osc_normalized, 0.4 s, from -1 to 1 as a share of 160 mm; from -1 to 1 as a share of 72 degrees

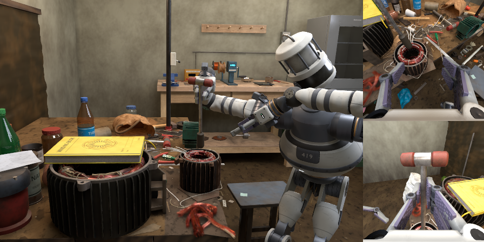R 448 -274 363, 83 50 -24, 52 -86 0, 11. L 334 -177 236, 14 -78 -62, -98 -17 0, 84. Camera 1278 365 532, -73 -64 -24, -66 75 1

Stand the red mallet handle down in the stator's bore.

[-0.036, -0.028, -0.222, 0.024, -0.040, 0.000, 1.00, 0.000, 0.000, 0.000, 0.000, 0.000, 0.000, -0.40]
